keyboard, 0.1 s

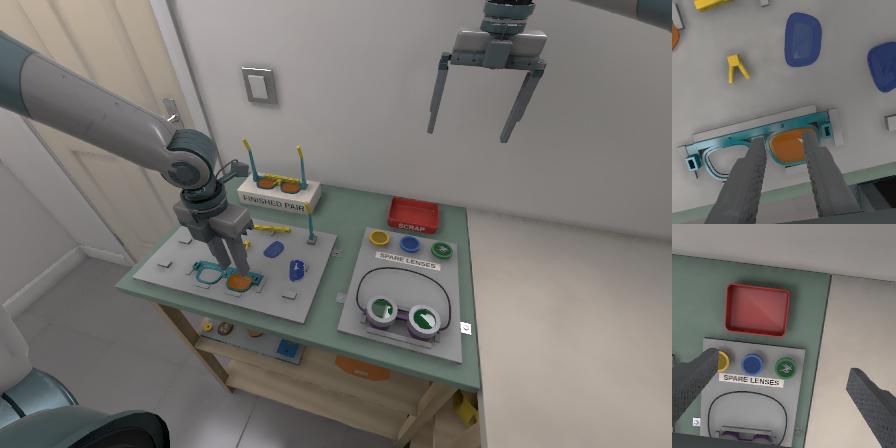R 262 252 534, 0 100 0, 96 0 -30, 128. L -217 478 371, 1 100 1, 93 0 -36, 36. Base. Camera 520, 0 69 72, 100 0 0

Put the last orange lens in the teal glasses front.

L> a6 w18 e7 l1 z14
